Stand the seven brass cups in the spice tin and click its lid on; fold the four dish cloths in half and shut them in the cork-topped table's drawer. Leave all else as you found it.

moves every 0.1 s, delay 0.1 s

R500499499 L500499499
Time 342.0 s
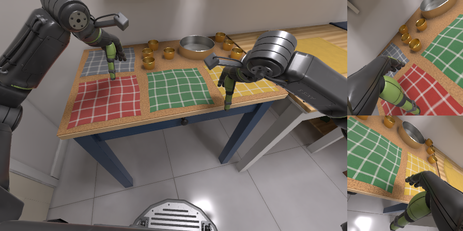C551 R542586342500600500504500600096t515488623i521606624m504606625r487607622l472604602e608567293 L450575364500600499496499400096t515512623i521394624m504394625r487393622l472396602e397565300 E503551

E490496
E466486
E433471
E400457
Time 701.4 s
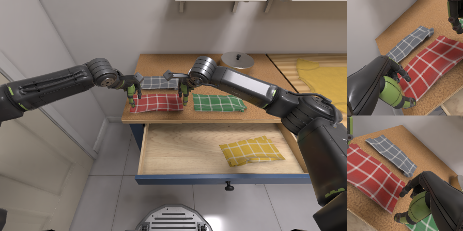C551 R509612369491600498481500598030t512505625i521556626m507544574r490540566l479539559e585573309 L459613366508600499484500401029t512495625i521445625m507457575r490460566l479461560e392560293 E500550

E534502
E565504
E597506
E624508
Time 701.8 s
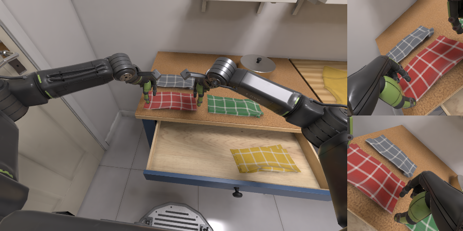C551 R539612364491600500504500600030t512505625i521556626m507544574r490540566l479539559e600573288 L490613372508600497462500407029t512495625i521445625m507457575r490460566l479461560e409560315 E513551

E644509
E655509
E657509
E647509
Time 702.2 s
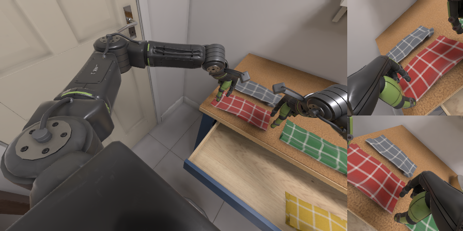C553 R610611316493600506562500578030t512505625i521556626m507544574r490540566l479539559e614572219 L575612352504600493415500448029t512495625i521445625m507457575r490460566l479461560e476559354 E549553

E629508
E601507
E568504
hold
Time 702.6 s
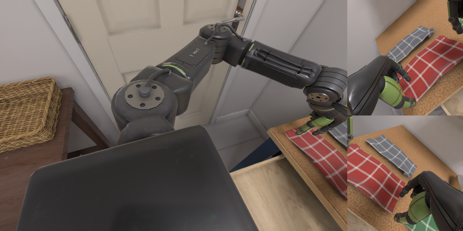C555 R637611256496600508592500540030t512505625i521556626m507544574r490540566l479539559e595572169 L623611304501600492400500493029t512495625i521445625m507457575r490460566l479461560e536559352 E577555

hold
hold
hold
hold
hold
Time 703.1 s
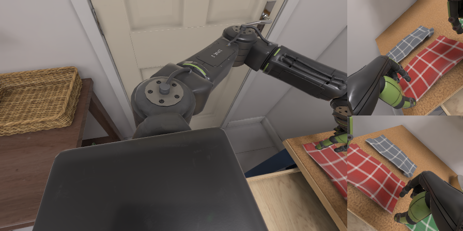C555 R638611249497600508594500535030t512505625i521556626m507544574r490540566l479539559e592572164 L626611297500600492400500499029t512495625i521445625m507457575r490460566l479461560e543559350 E580555

hold
E493500
E474499
E445497
E413495
E384493
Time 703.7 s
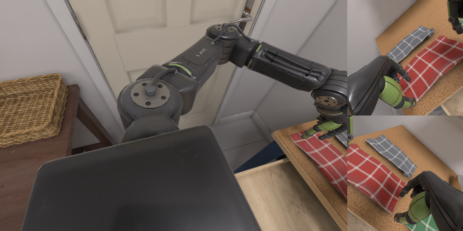C555 R633611274495600508585500552030t512505625i521556626m507544574r490540566l479539559e603572181 L612612319502600492402500480029t512495625i521445625m507457575r490460566l479461560e520559356 E569554

E361491
E346490
E342490
E349491
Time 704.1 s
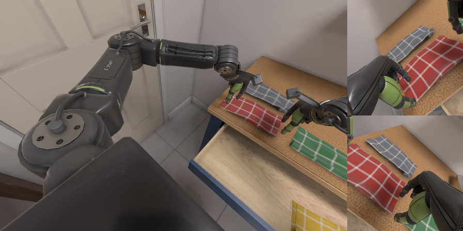C552 R584612342492600504539500592030t512505625i521556626m507544574r490540566l479539559e614572250 L541612367506600494432500427029t512495625i521445625m507457575r490460566l479461560e445560343 E534552

E365492
E390493
E421495
hold
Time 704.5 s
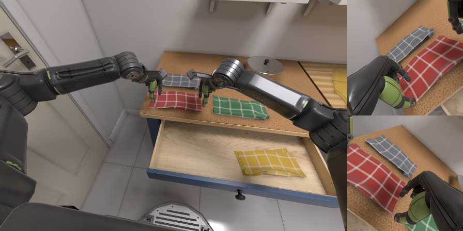C551 R524612367491600499492500600030t512505625i521556626m507544574r490540566l479539559e593573299 L474613370508600498473500404029t512495625i521445625m507457575r490460566l479461560e400560304 E506550

hold
hold
hold
hold
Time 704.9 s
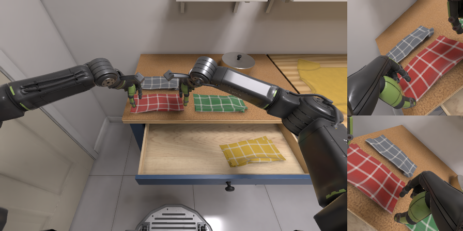C550 R509612369491600498482500598030t512505625i521556626m507544574r490540566l479539559e585573308 L459613366508600499484500401029t512495625i521445625m507457575r490460566l479461560e393560293 E500550

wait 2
R498503497501501500500 L497502497501499500500
R496507496503502500500 L493506495502498500500
R495512495504502500500 L489511493503497499500
R495514495503502500500 L489513492503497499500
